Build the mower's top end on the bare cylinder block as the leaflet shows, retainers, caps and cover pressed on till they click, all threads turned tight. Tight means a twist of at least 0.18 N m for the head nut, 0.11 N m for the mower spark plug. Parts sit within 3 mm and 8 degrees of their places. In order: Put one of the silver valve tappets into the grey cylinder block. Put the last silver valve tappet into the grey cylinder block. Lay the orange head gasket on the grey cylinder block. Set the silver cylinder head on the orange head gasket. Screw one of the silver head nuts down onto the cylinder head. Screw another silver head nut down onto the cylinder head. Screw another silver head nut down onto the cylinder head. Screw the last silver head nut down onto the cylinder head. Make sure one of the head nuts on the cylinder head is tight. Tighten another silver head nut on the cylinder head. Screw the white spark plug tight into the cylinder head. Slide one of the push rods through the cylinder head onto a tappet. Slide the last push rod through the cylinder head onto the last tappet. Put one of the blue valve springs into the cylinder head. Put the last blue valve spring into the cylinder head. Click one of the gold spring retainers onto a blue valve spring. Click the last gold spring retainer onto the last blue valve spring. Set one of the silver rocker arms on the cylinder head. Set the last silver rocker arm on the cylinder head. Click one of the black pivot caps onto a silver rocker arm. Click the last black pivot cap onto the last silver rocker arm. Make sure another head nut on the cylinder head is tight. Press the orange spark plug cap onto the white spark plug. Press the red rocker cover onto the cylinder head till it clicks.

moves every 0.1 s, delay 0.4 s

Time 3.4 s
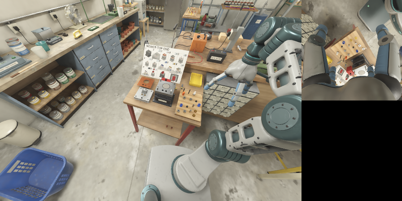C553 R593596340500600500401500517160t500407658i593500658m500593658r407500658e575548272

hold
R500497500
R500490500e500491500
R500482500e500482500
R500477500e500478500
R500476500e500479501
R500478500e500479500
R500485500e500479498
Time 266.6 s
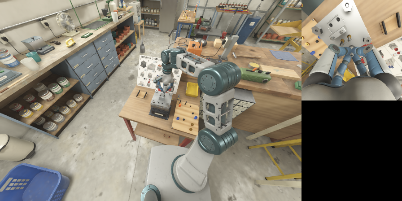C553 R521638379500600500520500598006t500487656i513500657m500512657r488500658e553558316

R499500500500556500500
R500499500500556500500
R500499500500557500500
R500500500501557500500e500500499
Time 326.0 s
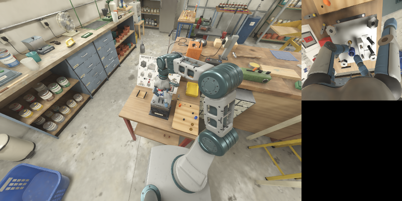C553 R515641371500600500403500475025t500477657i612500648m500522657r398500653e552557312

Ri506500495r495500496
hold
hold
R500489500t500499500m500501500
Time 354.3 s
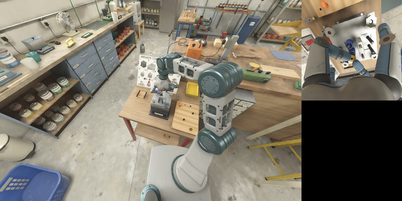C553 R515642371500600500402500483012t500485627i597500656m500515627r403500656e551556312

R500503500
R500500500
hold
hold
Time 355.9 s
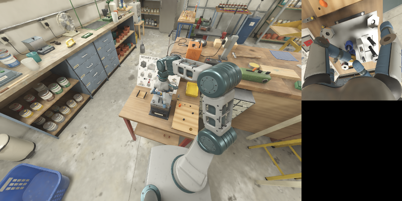C553 R515645372500600501402500483012t500485625i602500654m500516626r398500654e551557314

hold
R500506500t500506496m500491493
R500501500t500500501m500500501r499500499
R500500500t500498500m500502500
Rt500495500m500505500
Rt500494500m500506500
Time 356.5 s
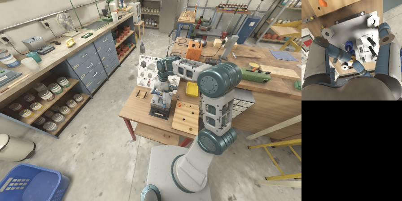C553 R515645372500600501402500483012t500485625i598500656m500515625r402500656e551557314

Rt500495501i512500493m500505501r489500494
Ri515500491m500504501r483500490
Rt500498502i517500489m500502502r484500490
R500498500t500498501i513500491m500502501r488500492
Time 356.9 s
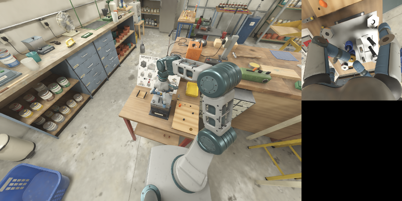C553 R515645371500600500402500483018t500481625i598500656m500518625r401500655e551557313

R500489500i510500492r491500493
R502478498500502500500i508500494m500502501r492500494
R512470490500507500500i506500495
R524470480500512500500t500499500r497500497
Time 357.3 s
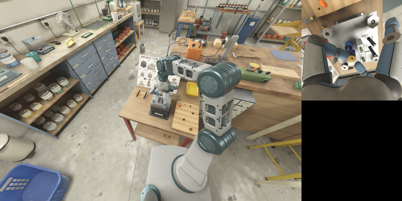C553 R515645371500600500402500483026t500477627i613500646m500523627r386500646e551557313

R536488469500517500500m500501500
R544509462499519500500
R546524460499521500500
R545530461499522500500t500499501m500501500
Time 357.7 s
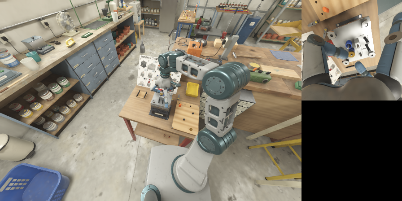C553 R518635368500600500401500489029t500476627i623500639m500524627r377500639e553554309

R543534462499523500500
R542536464500523500500t500498500m500501500
R541538464500523500500t500499500m500501500
R540539465499522500500t500499500m500501500
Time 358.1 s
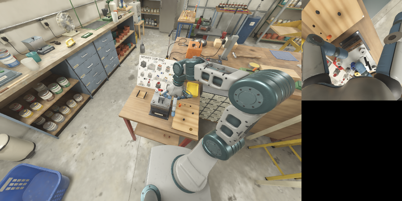C553 R536640353500600500402500519031t500475627i624500638m500525627r376500638e566550294

R539541466499521500500
R538542467500520500500t500499500m500501500
R533541471500517500500
R526539476500514499500t500499500m500501500
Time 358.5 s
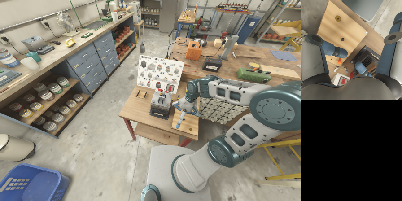C553 R554656337500600500414500551034t500474628i624500638m500526628r376500638e574549283

R515533487500509499500
R506524495500504500500
R501513499
R500504500
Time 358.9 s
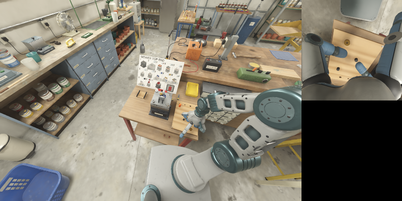C553 R569674324499600500431500573035t500473628i624500638m500527628r376500638e577549282

hold
hold
R500506501t500501500m500499500e500506504
R500513501e500511508
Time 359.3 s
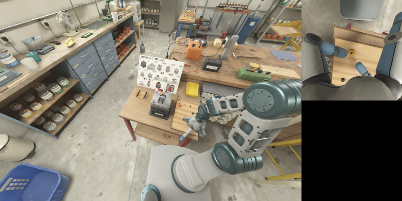C553 R572683321500600500436500577036t500472628i624500638m500528628r376500638e577552290

R500516500t500502499i499500501m500497498r501500501e499513511
R500515500t500501500i500500499m500499500r500500499e500510509
R500512501t500502499i499500501m500498499r501500501e500509507
R500508500t500500501i501500499m500500501r499500499e500506504
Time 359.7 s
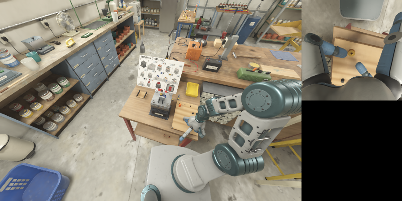C553 R572685321500600500436500577036t500473628i624500638m500527628r376500638e577553291

Rt500501499i499500501m500498499r501500501e499502501
Rt500501500i500500499m500500501r500500499
hold
Rt500504501i501500499m500496501
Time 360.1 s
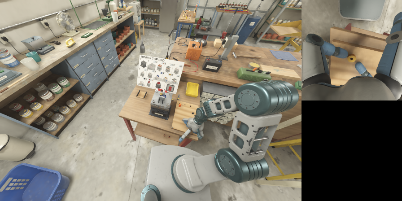C553 R572690321500600500436500577032t500474627i624500638m500525627r377500639e576558295

Rt500505500r499500500
Rt500505500m500495500
Rt500505500m500495500
Rt500505500m500495500
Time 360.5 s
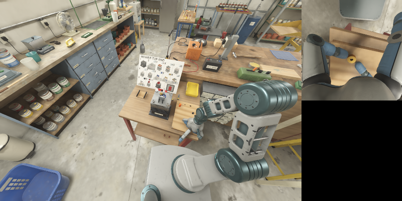C553 R572690321500600500436500577030t500476627i623500638m500525627r377500638e576558295

Rt500505500m500495500
Rt500500499i499500501m500499499
Rt500501498i496500504m500497497r503500503
Rt500501497i493500506m500497496r507500506
